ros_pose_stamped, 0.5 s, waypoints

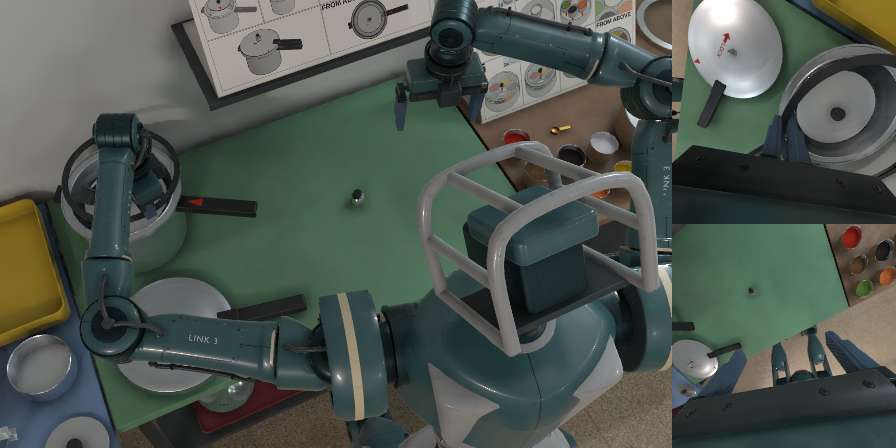R 416 7 365, 0 0 -100, 0 -100 0, 110. L 419 508 209, -1 1 -100, 89 46 -1, 8. Base. Camera -317 295 1307, 51 -9 -86, -16 -99 0
right_pose: {position: {x: 0.4164, y: 0.0065, z: 0.3652}, orientation: {x: -1.000, y: 0.000, z: 0.000, w: 0.000}}
right_gripper: {position: 0.1100}
left_pose: {position: {x: 0.4190, y: 0.5084, z: 0.2090}, orientation: {x: -0.519, y: -0.855, z: 0.000, w: 0.008}}
left_gripper: {position: 0.0083}
base: {forward: 0.0000, left: 0.0000, turn_left: 0.000}

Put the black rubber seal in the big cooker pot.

right_pose: {position: {x: 0.4164, y: 0.0063, z: 0.3651}, orientation: {x: -1.000, y: 0.000, z: 0.000, w: 0.000}}
left_pose: {position: {x: 0.4190, y: 0.5151, z: 0.2096}, orientation: {x: -0.510, y: -0.860, z: -0.004, w: 0.009}}
left_gripper: {position: 0.0000}
